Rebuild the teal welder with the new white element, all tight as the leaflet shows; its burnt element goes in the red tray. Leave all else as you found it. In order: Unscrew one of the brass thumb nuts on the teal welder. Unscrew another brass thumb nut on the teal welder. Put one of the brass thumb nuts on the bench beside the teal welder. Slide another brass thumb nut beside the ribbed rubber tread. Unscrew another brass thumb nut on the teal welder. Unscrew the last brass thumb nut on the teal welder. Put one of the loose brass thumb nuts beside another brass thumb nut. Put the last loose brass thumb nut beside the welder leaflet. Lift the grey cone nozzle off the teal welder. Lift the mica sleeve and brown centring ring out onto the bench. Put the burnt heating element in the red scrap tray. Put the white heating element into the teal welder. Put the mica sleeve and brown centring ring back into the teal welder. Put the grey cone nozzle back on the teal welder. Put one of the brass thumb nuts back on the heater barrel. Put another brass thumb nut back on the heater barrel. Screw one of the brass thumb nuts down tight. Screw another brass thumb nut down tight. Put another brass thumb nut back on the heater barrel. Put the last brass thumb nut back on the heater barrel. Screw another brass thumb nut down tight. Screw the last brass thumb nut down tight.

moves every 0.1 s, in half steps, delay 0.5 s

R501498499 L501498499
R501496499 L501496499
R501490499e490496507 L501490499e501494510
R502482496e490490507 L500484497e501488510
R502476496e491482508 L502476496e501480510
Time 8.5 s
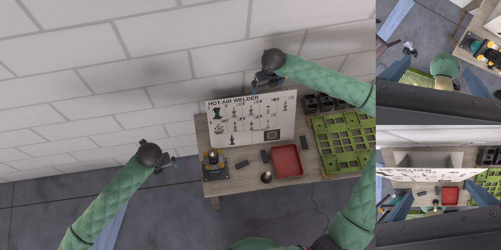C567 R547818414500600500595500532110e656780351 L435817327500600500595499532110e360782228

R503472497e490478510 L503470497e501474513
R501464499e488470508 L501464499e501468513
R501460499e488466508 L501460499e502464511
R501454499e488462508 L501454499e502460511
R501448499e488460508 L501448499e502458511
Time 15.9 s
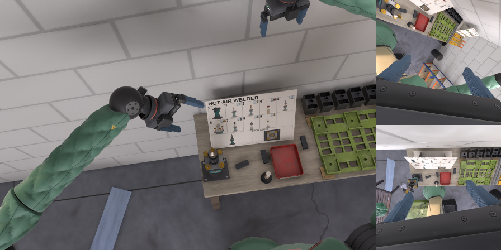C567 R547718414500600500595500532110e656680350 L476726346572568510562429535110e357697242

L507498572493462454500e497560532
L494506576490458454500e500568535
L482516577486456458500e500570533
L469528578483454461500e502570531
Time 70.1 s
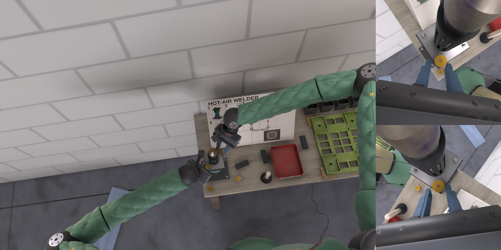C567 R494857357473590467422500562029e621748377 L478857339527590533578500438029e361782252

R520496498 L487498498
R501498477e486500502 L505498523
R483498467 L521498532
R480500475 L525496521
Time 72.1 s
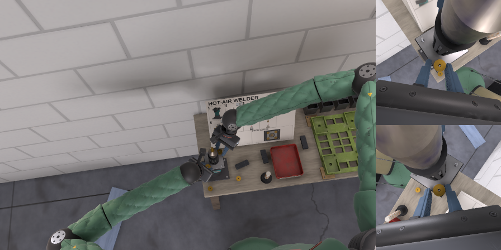C567 R493857356473590467422500562029e620748377 L479857341527591533578499438029e362782254

R499498476 L505498523
R484500465 L521498532
R482500475 L525498521e518506540
R489500497 L517498498
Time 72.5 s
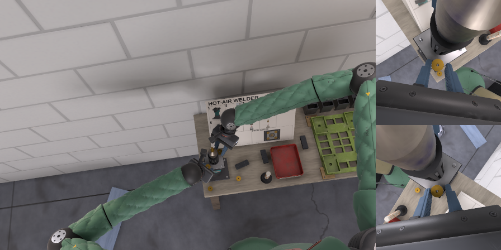C567 R494857358474590466421501562029e620748377 L479857338526590534579500438029e361782252

R505498520 L499496476
R522496529e511506498 L483496467
R525496518 L481496477
R519496496 L487498498
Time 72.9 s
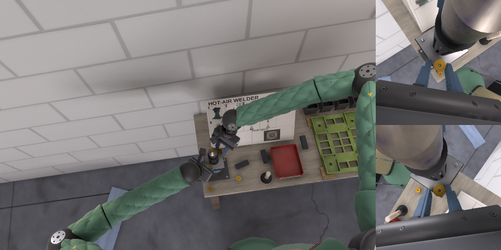C567 R493857356473590467422499562029e620748377 L479857341527591533578499438029e362782254

R501498477 L503498521
R484500465 L521498532
R481500477 L525498521
R487500495 L518496499
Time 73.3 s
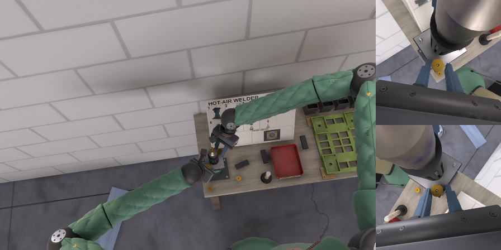C567 R494857358474590466421501562029e620749377 L479857338526590534579500438029e361782253

R504498519e493504501 L499496476
R522496529e511506498 L483496467
R526496519e516508496 L481498477
R518496499 L486498497
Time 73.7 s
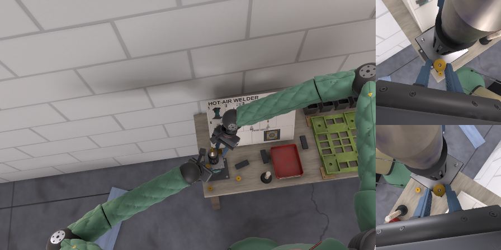C567 R493857356473590467422499562029e620748377 L479857341527590533578499438029e362782254

R505496490 L500496508
R492496488 L512496510
R493496490 L512496508
hold
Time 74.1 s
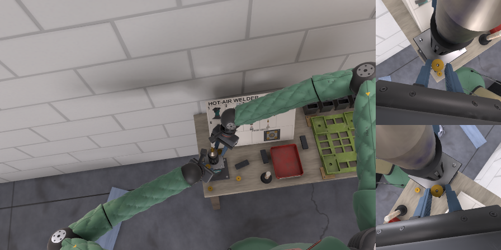C567 R494857358474590466421501562029e620748377 L479857338526590534578500438029e361782252

hold
R501496499501500499484 L504496496500500500484
hold
R501498499
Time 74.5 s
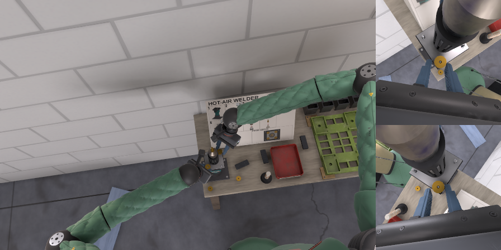C567 R494857358474590466422500562028e621748377 L478857339527590533578500438028e361782252

hold
R503498497
R503492497 L503492500
R503488497 L501488499
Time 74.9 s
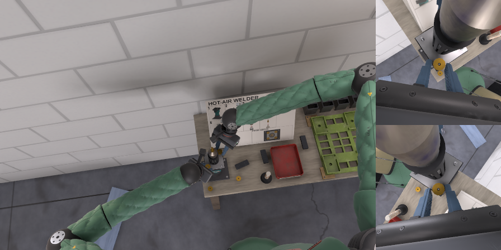C567 R494857357474591466421500562028e620748377 L479857339527590533578500438028e361782253

R503486497 L501486499
hold
hold
R503492497 L503492500
R503498497499500501510 L503498500503500500510e504496510
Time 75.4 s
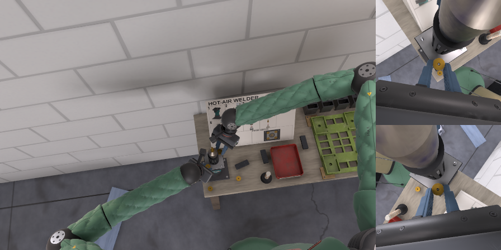C567 R494857357474591467421500562023e620747377 L479857339527591533578500438023e362782253

R503498497499500501505 L503498500503500500505
hold
R503500497 L501500499
hold
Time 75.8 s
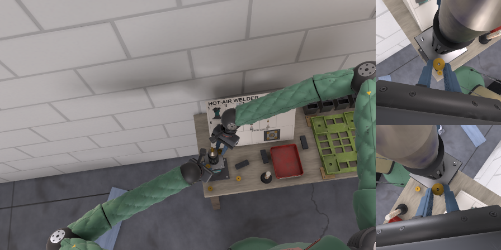C567 R494857357475591467422500562023e620747377 L479857339526591532578499438023e361782253

hold
R503498497 L503498503
R499498484 L507498513
R495500477 L512498519
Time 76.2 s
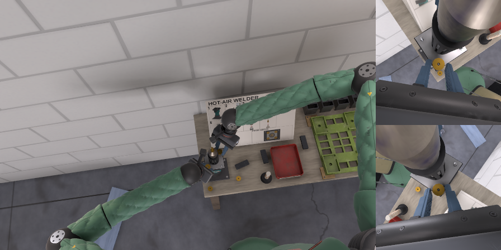C567 R494856357474591467422500562028e620747377 L479857339526591533578500438028e362781253

R489500485 L515498510
R492500500 L514498495
R505498520e497508500 L499498476
R523498531e514504498 L483498467
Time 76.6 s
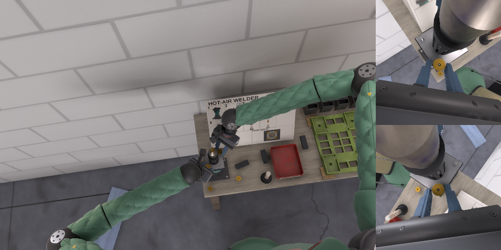C567 R494857357474591467422500562028e620748377 L479857340526590533578500438028e362781253

R526496519501500501500 L480498478
R520496498 L486498499
R501498477 L506496521
R486498467 L523498531
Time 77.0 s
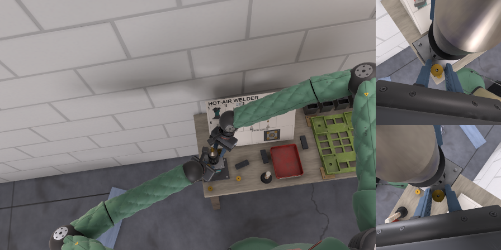C567 R492857356474591466421501562029e618748377 L481857341526590534578500438029e363783256

R481500474 L523498519
R487500498 L516498496
R504496519 L501498475
R522496529e511506498 L484496465e487488477
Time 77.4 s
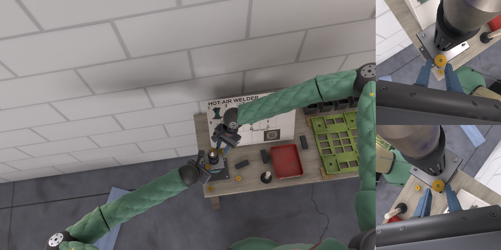C567 R495857358473591467422500562029e622748377 L477857338527590533578500438029e361781251

R525496518e511504498 L480498478
R519496496 L486498499
R501498475 L503498521
R484498468 L521496532
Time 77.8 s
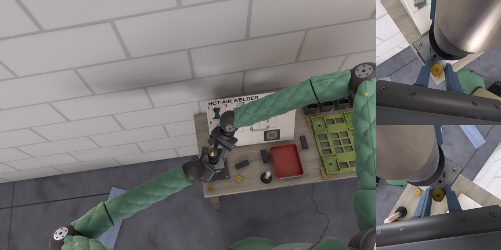C567 R492858356474591467421500562029e618749377 L481857341526590533578500438029e363783256

R481500477 L525498521
R487498498 L517498498
R505496520e494508500 L501496475
R522496529e511504498 L484496465
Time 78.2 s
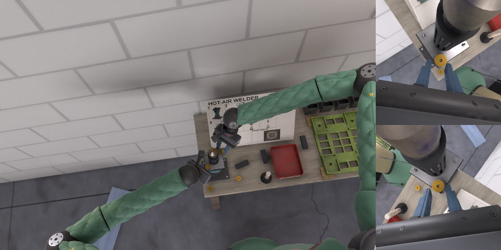C567 R495857358474591467422500562029e622748377 L477857338527590533578500438029e361781251

R525496518 L480496478
R520498498 L486498497
R506498489 L501496510
R493498490 L514496509
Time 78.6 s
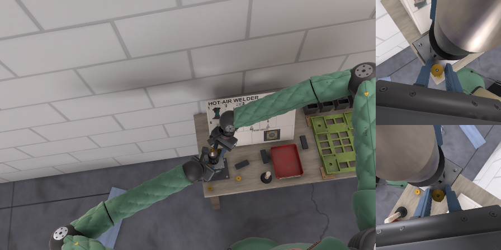C567 R492857356474591466421500562029e618749377 L481858341526590533578500438029e363783256

R492496491 L514496506
hold
hold
R503498497500500500484 L502498496500500500484
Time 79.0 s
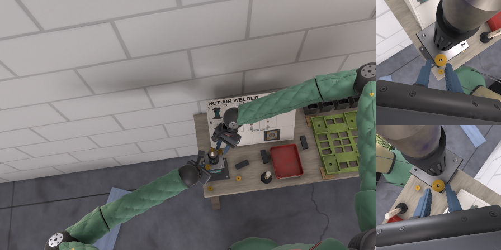C567 R495857358474591467422500562029e622748377 L477857338527590534578500438028e361781251

hold
hold
hold
L503496500
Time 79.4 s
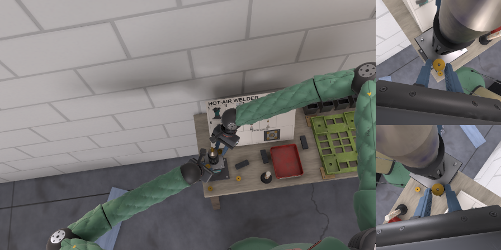C567 R494857357474591467421500562028e620748377 L479857339526590533578500438028e362782253

R504492499 L503492500
R504486499 L501486499
hold
R503492497
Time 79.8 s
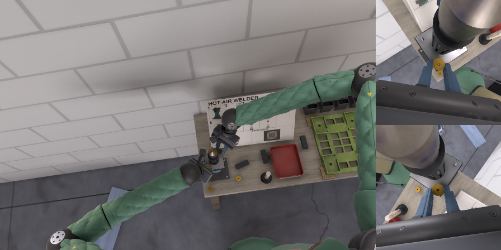C567 R494857357474591467421500562024e620748377 L479857339527590533578500438023e362782253

hold
hold
hold
hold
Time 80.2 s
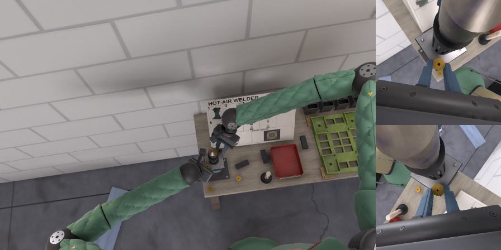C567 R494856357474591467421500562023e621748377 L478856339527590533578500438023e361781253

R506486500 L504486496
R514474503500506500500 L507476490
R539476516500518500500e540484493 L522478471499498501500e501496510
R564490528500532500500e566486485 L537492452499496501500e507512507
R574518532500546500500e571502483 L546520444500490500500e514536503
R568546532500558500500e560514482 L544548445500484500500
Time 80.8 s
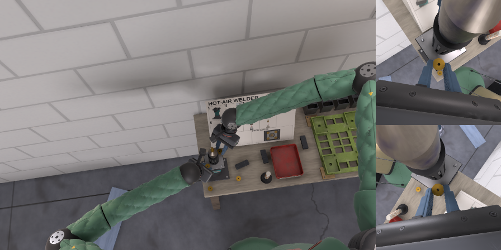C567 R494855357474591467421500562023e621747377 L478855339527590533578500438023e361781253

R549566526500562500500 L534570457500482500500
R529574519500560500500 L524582473500480500500
R515580513500560500500 L515590484500480500500
R510582507501562499500 L510594490500482500500e531562495
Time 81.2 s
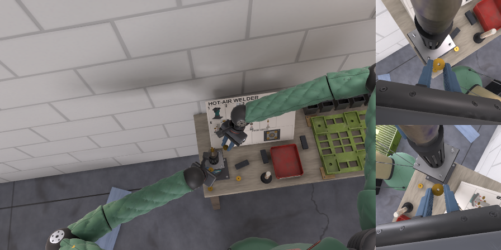C567 R503853362469591472433500575023e630743375 L483853332525591534580500440023e361781253

R504584504503564500500 L509592497500486500500e530554497
R500590503501562501500 L506592500501490501500e528548498
R497594500501558501500 L504590504503494500500e527540500
R496598498503554500500 L501588507
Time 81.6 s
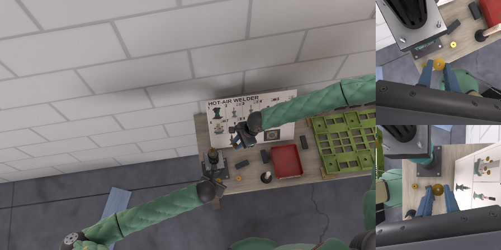C567 R512867367459591487472501596023e640747372 L490869324521591537587500451023e366795251

R494582500503536500500 L500568506
R496568498500518500500 L500554503500500500500
R496544498 L499536499
R499528496 L499522499
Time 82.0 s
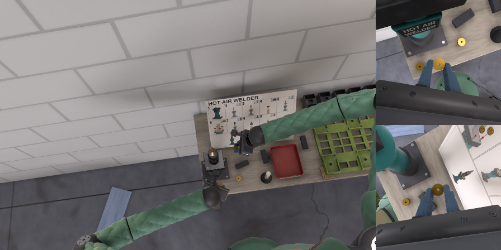C567 R513886369458591507517501598023e643766368 L491889324517591538592500460023e373807249

R500510497 L500508497
R500500497500502500511 L500500497500500500511
hold
hold
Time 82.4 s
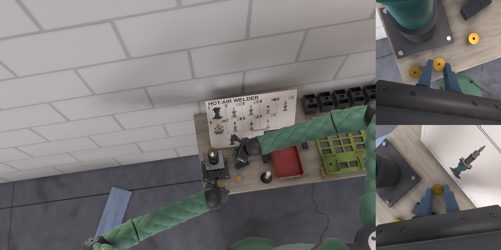C567 R512903369461591516539501592023e642786362 L491904326517591539592500461023e377814248

hold
hold
hold
hold
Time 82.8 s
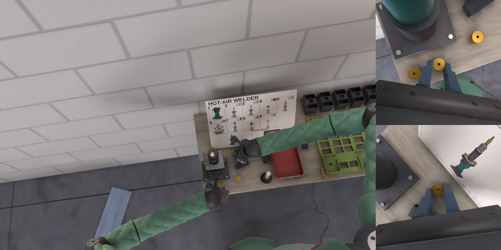C567 R512906369461591516540501592032e641789361 L491906326517590539592500460023e378815248

hold
R500496497
L500496497
hold
R500498497 L500498497
hold
R500494497 L500494497
R500478497 L500478497
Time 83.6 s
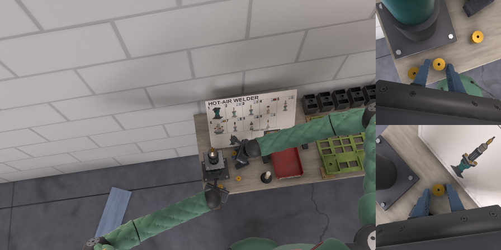C567 R512906369461591516540501592034e641789361 L491906326517591539592500460034e378815248

R503460494e501476510 L497456497500500500505e487478512
R521446481501500499500e520468506 L482434489e473460503
R538436467500500497504e538464500 L464416485500500500506e458444490
R548430455497504494500e541462497 L454408483496502501500
R553424454495508488506 L454402491493506504504
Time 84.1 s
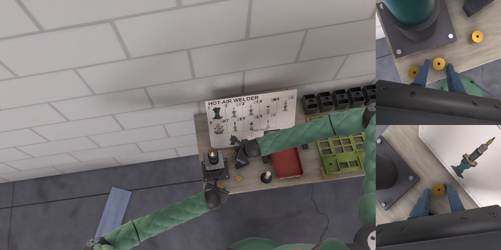C567 R512905368461591516540501592034e641789361 L491905326517591539592500460034e378815247

R550420457493510484500 L462400503488508505500
R547418459491512481503 L473398515487508507505
R545416463489512480500e512444510 L482396525486510508500e487430550
R542412466488514478500e507442513 L492394529481512509505e495430565
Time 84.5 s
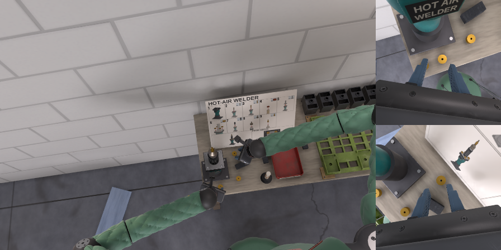C567 R517894364462591516540500592037e647783361 L486891324517591539592500460044e372807246

R537408469487514480500e502444511 L500396533481512509500e504434575
R534406469487514480503e501444513 L509396533481512509504
R529404473488512481500 L513398537483514511500
R525400474488512481500 L516398540481514512500
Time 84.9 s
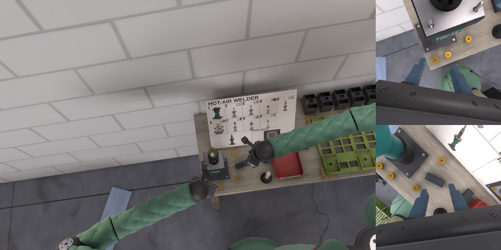C567 R527876355474596514547500588043e655774360 L478869325515594530590500455053e364793247

R521398478489510485500 L520398545483512511500
R515404484492508488500e500446508 L522400545485510511500
R509424489495504491500 L525404545487510509500
R504442493 L525412545490508510500
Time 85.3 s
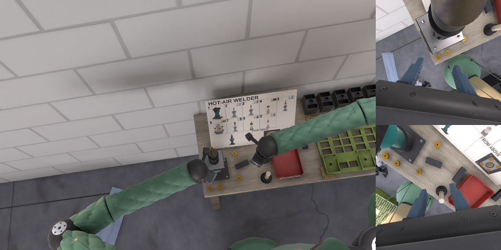C567 R535857348489599507556500583046e658762362 L478847332510598517585500448062e363778261

R502470496 L519454532494504505500
R500486497 L511492517497502503500
L503508503
L499502499
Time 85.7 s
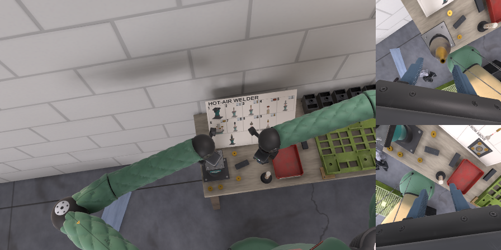C567 R539837345499600501562500579046e660751363 L482827342503600505580500441062e369767277

hold
hold
hold
hold
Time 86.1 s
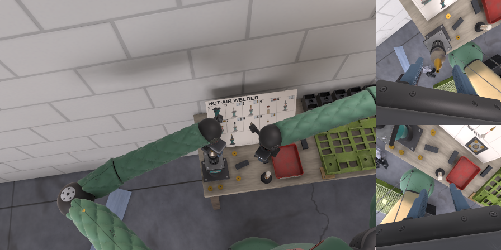C567 R540832344500600500561500579046e660747363 L486819348500600500578500438062e375761288

L500514497500500500495
L497532497500500500489e501514499
R497498497 L497544497
L496544498
L499540496
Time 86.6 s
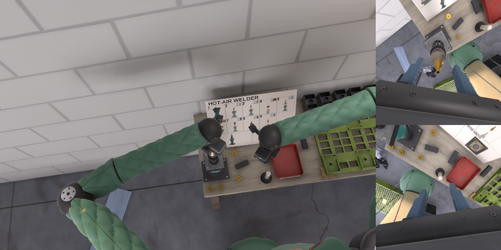C567 R540832344500600500561500579046e660747363 L486819348500600500579500438062e376761288

L499530496
L500514497
hold
hold
